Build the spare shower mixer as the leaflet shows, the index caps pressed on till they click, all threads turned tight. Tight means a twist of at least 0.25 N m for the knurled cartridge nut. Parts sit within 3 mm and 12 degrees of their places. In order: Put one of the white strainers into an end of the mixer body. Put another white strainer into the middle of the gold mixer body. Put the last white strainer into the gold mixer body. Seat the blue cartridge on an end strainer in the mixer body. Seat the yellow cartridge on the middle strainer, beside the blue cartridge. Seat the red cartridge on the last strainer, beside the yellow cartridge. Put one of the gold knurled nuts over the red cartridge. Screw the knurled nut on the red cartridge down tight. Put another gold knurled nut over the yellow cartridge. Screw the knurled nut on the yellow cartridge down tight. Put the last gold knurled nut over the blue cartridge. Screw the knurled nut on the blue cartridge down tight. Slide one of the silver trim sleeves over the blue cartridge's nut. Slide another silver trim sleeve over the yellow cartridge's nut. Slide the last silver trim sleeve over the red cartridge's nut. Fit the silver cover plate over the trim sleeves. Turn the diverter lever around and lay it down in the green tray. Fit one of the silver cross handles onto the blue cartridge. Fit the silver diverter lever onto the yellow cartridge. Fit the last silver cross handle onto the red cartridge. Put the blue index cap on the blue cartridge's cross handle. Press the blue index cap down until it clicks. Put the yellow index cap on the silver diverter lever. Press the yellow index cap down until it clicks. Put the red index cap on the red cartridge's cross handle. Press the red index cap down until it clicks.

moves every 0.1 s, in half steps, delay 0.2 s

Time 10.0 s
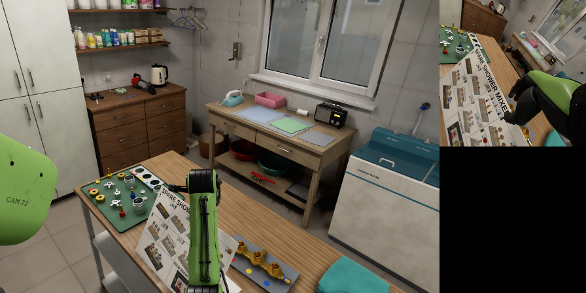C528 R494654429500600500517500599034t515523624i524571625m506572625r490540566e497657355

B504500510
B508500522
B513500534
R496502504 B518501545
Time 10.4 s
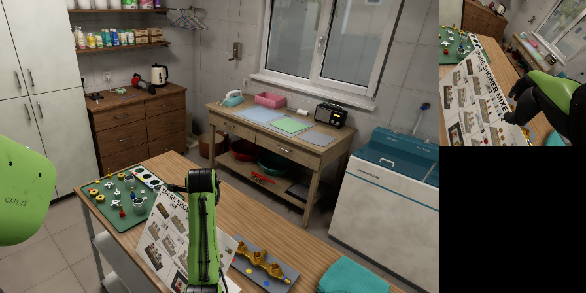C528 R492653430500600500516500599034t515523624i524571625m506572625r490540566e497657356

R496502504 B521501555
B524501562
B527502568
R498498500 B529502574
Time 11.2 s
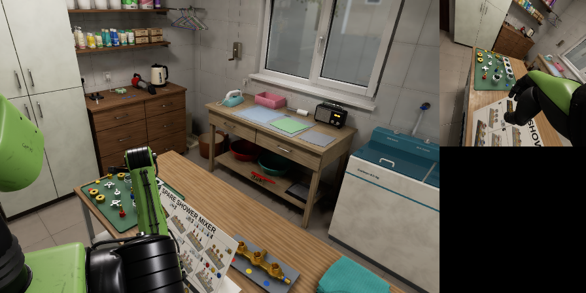C528 R433654455500600500482500598034t515523624i524571625m506572625r490540566e462657386

B529502573
B527502568
B524502561
B521502552
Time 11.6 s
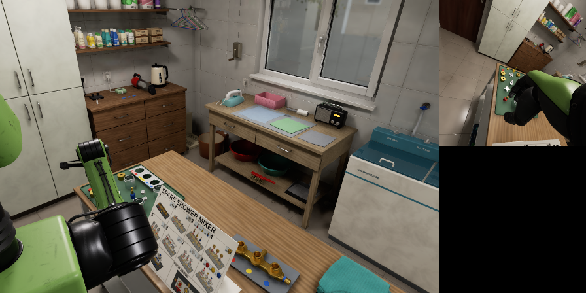C528 R390654460500600500460500591034t515523624i524571625m506572625r490540566e434657400

B517501543
R504498498 B513501532
B509501522
B504501511
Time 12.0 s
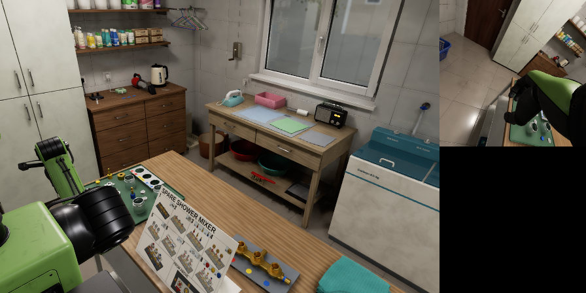C528 R359654457500600500445500584034t515523624i524571625m506572625r490540566e413657405

R504498498 B502501503
R504498498 B505501500
B511501500
B516501499
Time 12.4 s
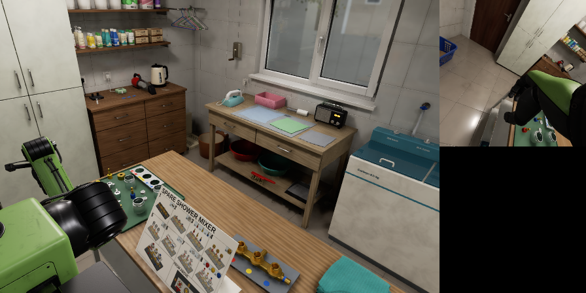C528 R351654456500600500442500581034t515523624i524571625m506572625r490540566e407657406

B521501498
B526501497
B531500496
B535500495
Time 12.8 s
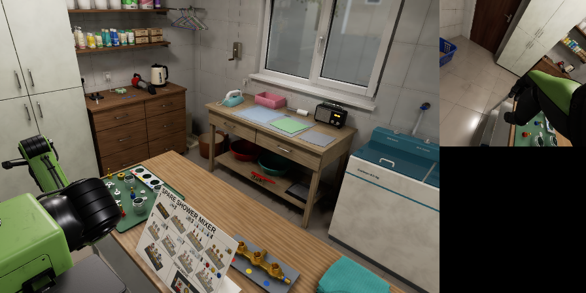C528 R346654459500600500441500581034t515523624i524571625m506572625r490540566e402657410

B540500497
B544500497
B549500497
B552500497
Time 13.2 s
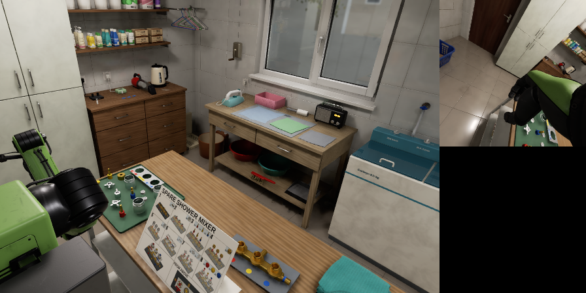C528 R335653469500600500441500581034t515523624i524571625m506572625r490540566e391657420

B556500497
B559500497
B562500498
B565499498
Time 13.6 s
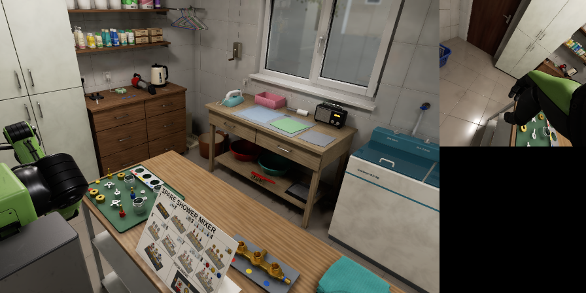C528 R318653484500600500441500581034t515523624i524571625m506572625r490540566e374657434

B568499498
B570499499
B572500500
B573500500
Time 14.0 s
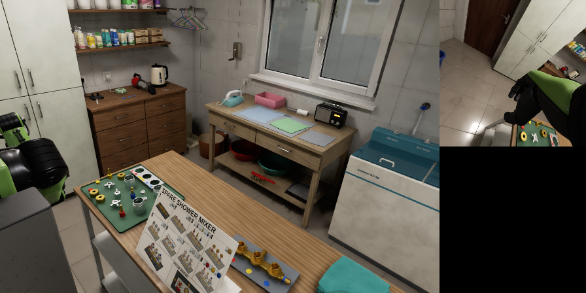C528 R298653503500600500442500581034t515523624i524571625m506572625r490540566e353657453

B574500500
B574499499
B575499500
B576500501
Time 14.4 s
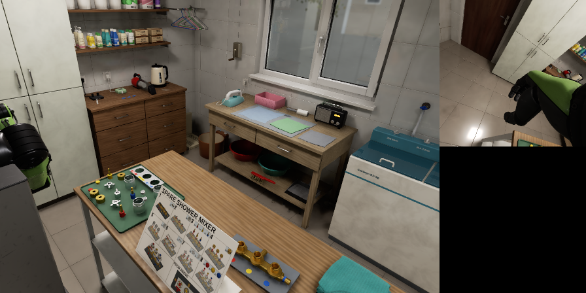C528 R274654523500600500442500581034t515523624i524571625m506572625r490540566e329657474

B575500502
B574500500
B573500500
B571500500
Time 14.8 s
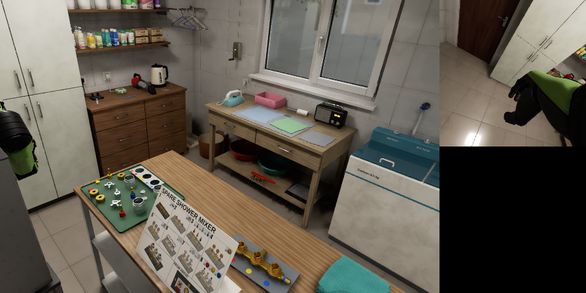C528 R249654545500600500442500581034t515523624i524571625m506572625r490540566e305657495

B570500500
B568500500
B565500500
B563500500
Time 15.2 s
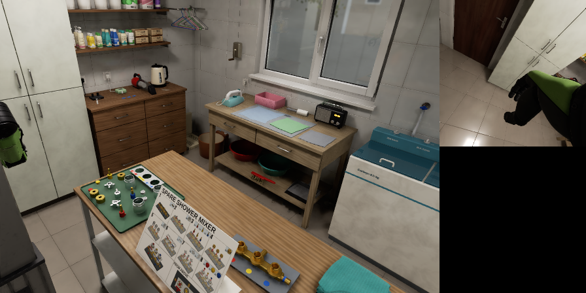C528 R226654566500600500442500581034t515523624i524571625m506572625r490540566e282657516

B560500500
B557500500
B553500500
B549500500
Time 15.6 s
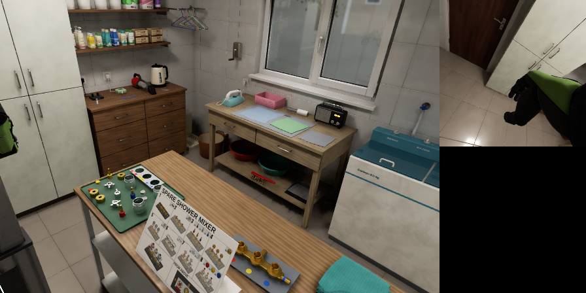C528 R205654584500600500442500581034t515523624i524571625m506572625r490540566e261657534

B545500500
B541500500
B537500500
B532500500
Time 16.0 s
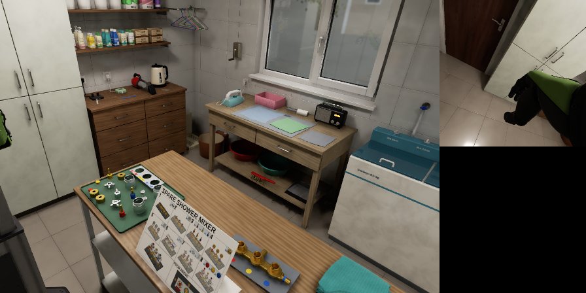C528 R189654598500600500442500581034t515523624i524571625m506572625r490540566e245657548

B526500500
B522500500
B517500500
B512500500
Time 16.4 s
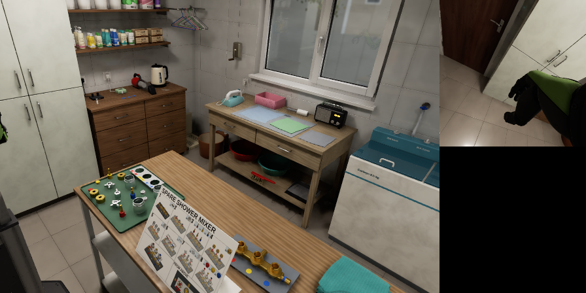C528 R178654608500600500442500581034t515523624i524571625m506572625r490540566e234657558

B507500500
B503500499
B505500495
B511500487
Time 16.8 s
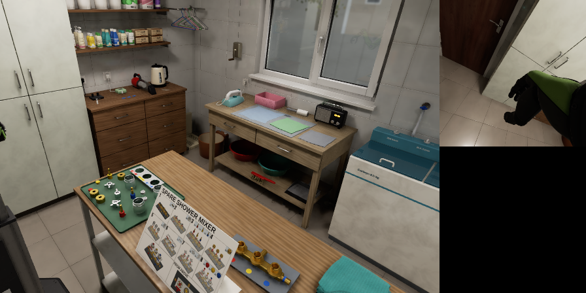C528 R174654612500600500442500581034t515523624i524571625m506572625r490540566e230657561

B518499478
R496504506 B524499470
B531499463
B537498456
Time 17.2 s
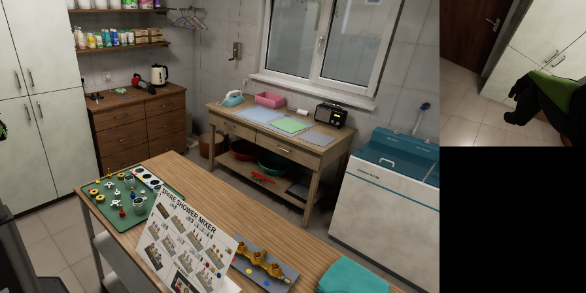C528 R176653616500600500445500584034t515523624i524571625m506572625r490540566e230657565

R500500502500500500500 B542498448
R502502502 B548497443
B553497438
B557496433
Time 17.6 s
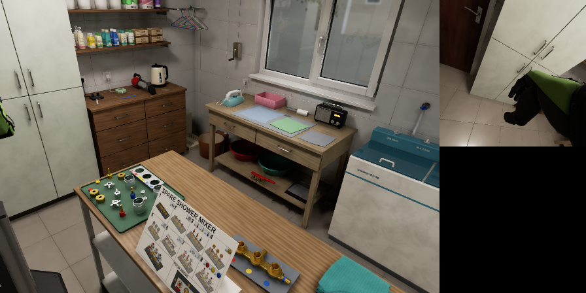C528 R185653636500600500457500590034t515523624i524571625m506572625r490540566e232657578

B560496428
R502500502 B562495425
B565495422
B567495421
